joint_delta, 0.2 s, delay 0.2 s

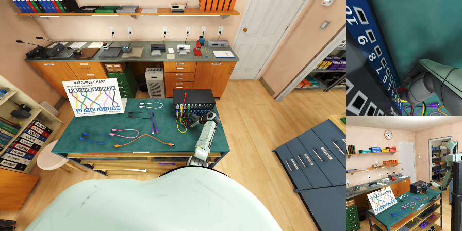R joints -4 24 72 48 -87 115, 669 246 913, 24 97 -9, -21 -4 -98, 0, tips 17 43 149, 21 71 151, 8 54 76, -13 52 68. Torso joints 703. Base. Head 30 52. Camera 95 37 1676, 53 31 -79, 50 -87 0

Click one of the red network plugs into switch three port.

R499499501500500501509t501492499i499507499m500499503r500498503 B500500500 E500500
